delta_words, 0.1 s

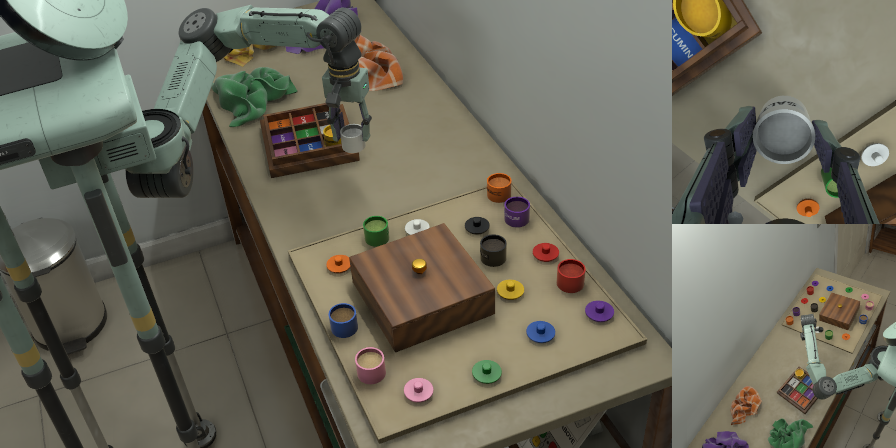R -96 1131 1604, 0 100 0, 93 0 -37, 50. Base. Camera 1290, -8 65 75, 99 12 0

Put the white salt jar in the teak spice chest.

R left 16 down 2 away 53 cw 4 close 9 B500500500
